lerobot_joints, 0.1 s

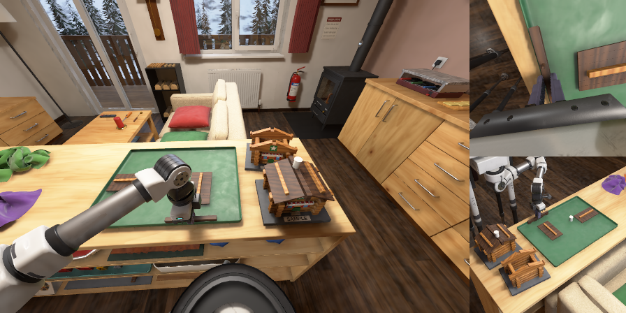R joints -99 96 82 142 80 90 -135, 504 139 35, 0 0 -100, 100 3 0, 13. Torso joints 530. Base. Camera 254 -1 529, 74 -1 -67, -2 -100 0
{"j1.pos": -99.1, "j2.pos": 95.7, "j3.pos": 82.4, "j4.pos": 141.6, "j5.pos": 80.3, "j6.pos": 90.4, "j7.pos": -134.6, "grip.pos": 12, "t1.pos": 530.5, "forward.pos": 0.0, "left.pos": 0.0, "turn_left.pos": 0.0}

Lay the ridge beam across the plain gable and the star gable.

{"j1.pos": -99.1, "j2.pos": 96.4, "j3.pos": 80.3, "j4.pos": 141.3, "j5.pos": 78.2, "j6.pos": 91.1, "j7.pos": -134.4, "grip.pos": 7, "t1.pos": 530.6, "forward.pos": -0.1, "left.pos": 0.0, "turn_left.pos": 0.0}
